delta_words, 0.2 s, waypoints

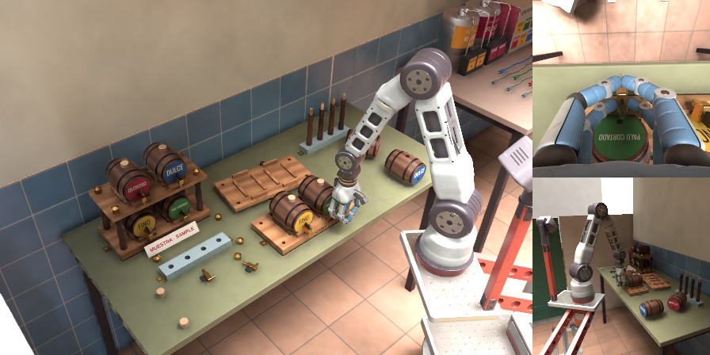R 268 1258 1353, 2 100 0, -77 1 -63, 0, tips 19 -6 146, 18 7 146, -18 15 147, -18 -13 147. Base. Camera 1329, 0 63 78, 100 0 0

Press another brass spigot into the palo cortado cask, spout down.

R down 2 away 8 tipaway 0 open 1t500502499i500497499m500493497r500507498
